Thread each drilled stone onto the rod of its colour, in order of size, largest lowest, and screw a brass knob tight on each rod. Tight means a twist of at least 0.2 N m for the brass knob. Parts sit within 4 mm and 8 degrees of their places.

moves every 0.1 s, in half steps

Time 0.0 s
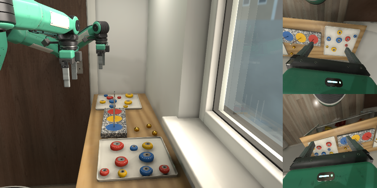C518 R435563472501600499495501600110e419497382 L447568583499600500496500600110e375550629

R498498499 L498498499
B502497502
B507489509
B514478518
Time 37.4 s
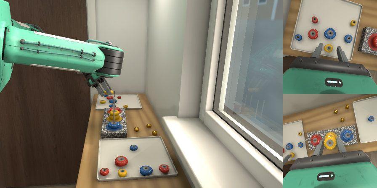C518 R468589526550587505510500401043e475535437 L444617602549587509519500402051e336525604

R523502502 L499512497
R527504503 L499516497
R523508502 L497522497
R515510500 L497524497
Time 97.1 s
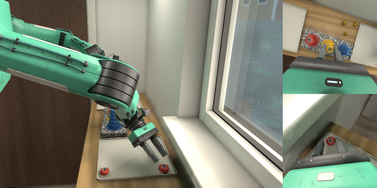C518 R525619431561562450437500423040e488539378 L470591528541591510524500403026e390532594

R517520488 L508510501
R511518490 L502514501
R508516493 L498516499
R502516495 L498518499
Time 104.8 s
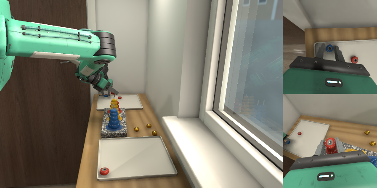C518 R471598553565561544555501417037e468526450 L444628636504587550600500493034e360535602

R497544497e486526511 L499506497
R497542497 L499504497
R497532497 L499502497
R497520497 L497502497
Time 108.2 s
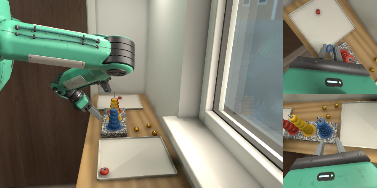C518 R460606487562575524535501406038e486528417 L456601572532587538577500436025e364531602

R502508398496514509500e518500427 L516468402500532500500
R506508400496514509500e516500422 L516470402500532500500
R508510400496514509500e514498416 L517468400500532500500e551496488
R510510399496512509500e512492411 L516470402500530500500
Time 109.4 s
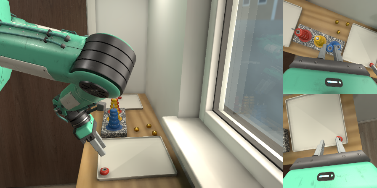C518 R474614430550586506512500401038e486524357 L468589511547587514529500404025e401533587

R516506455499504502500e472510430 L507500446500510500500
R513504466499502502500e475510445 L505500460498508499500
R509504475499502502500e481508460 L502500472
R507502484 L500500480
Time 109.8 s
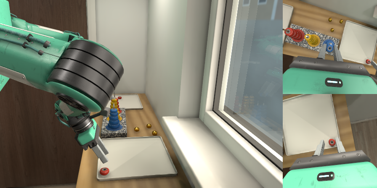C518 R477615423549587505510500401038e480526344 L470589504548587512524500403025e407535582

R505500489 L500500485
R501500494 L500498491
R499500497 L499498497
R498498499
hold
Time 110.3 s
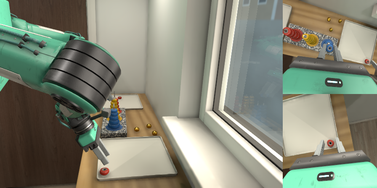C518 R478616422549587505510500401038e479525342 L470589502548587512524500403025e409535581

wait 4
R497500503 L497500503
L497502503
hold
R499498502
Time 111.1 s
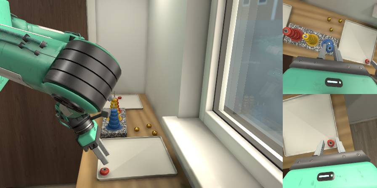C518 R477616422549587505510500401038e480526343 L470590502548587512524500403025e409536581

hold
R497500501
R496504500 L504498502
R496512500 L509500504
R497520501 L513502506
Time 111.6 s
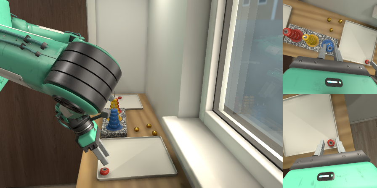C518 R477617422549587505510500400038e480527343 L471590503548587512524500403025e409535581

R497526503 L515504507
R495526502 L513508506
R496526500e502514510 L507510503
R497522501e503510508 L502512501501500498500
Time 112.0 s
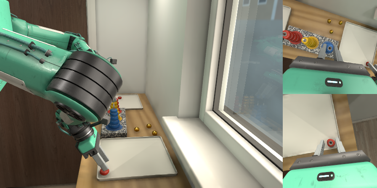C518 R477622423549587505510500401038e480530345 L474592504548587512524500403025e409536581

R496518500e502510510 L498516499
R497516501e503508508 L498520499
R497512501 L497520501
R498510499 L497522501
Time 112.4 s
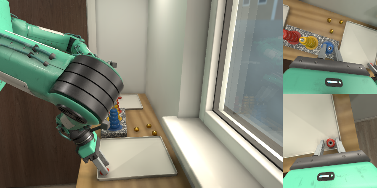C518 R477627423550587505510500401038e480532346 L474596504549586512524500403025e409538580

R498508499 L497522501
R498506499 L498516499
R497504501 L498510499
R498502499
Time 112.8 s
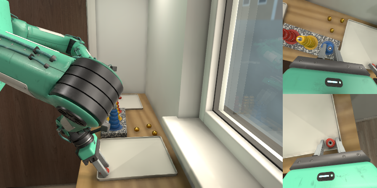C518 R477628423549587505510500401038e480533347 L474600504549586512524500403025e408540580

hold
hold
R497498501500500500486 L498498499500500500513
hold
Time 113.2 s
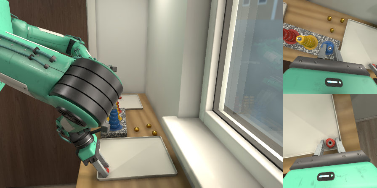C518 R477629423549587505510500401035e480534347 L474600504549586512524500403025e408540580

L497498501
hold
hold
hold
R499480502500500500490 L496480500
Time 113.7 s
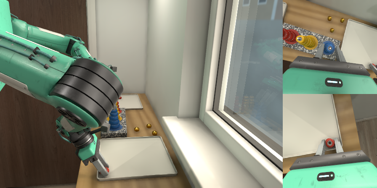C518 R477629423549587505510500401031e480534347 L474600504549587512524500403038e408540580

R497462507 L491460500
R493446530500498500500e515474520 L487438509
R491442558501494498500e525478546 L484432526500500500497
R489448583501492498500e532486569 L491450559500498500500
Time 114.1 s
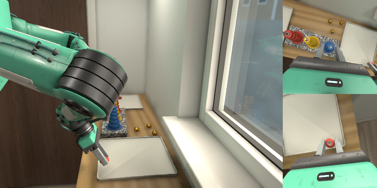C518 R476619429549587506512501401031e483529350 L472589506549586512524500403036e407534583

R486460595500490500500e532494585 L494480590
R483466600500488500500e529496596 L498496607500498500500
R483466600500488500500e525492595 L498498607500498500500
R484466598500488500500e520492592 L499500605500496500500
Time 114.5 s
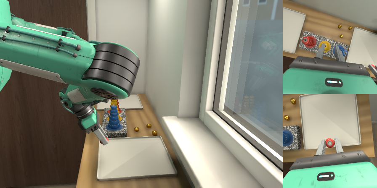C518 R473611449549587510520500402031e488528370 L471587526548587513526500403035e391529594

R485466596500486500500e512494589 L499500603
R484468598503484499500e509490587 L498504602500496500500
R487468597503484499500e505484586 L498510602
R487466597500486500500 L498516602503496499500
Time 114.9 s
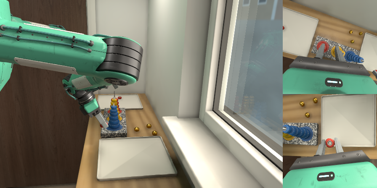C518 R469605470548587516530500405031e490526389 L471588549548587513528499404035e375526601

R485466596500486500500 L498520600
R485466596502484501500 L499526598500496500500
R485466596502484501500e492482575 L499532598500496500500
R485466596503484499500e489478578 L498534596500496500500
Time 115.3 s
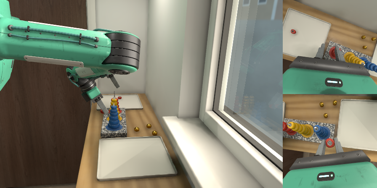C518 R467599488545587519539500408031e489523406 L470593568548587515530500405035e364525603

R485466596501486498500 L498536596
R488468595500486500500 L497536593500496500500
R489468596502486501500 L497536593e488498501
R491474597503486499500 L499536594503496499500
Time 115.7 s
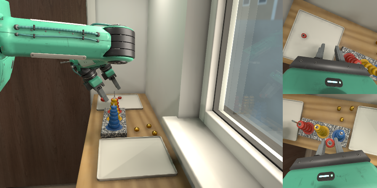C518 R463591512543587525550500413031e485520422 L470602591547587516533499406035e359526604

R497478598503486499500 L499534594
R504486598502488501500 L498536591500498500500
R508490594500490500500e468498567 L499532590500498500500
R509496581501490498500 L498530576
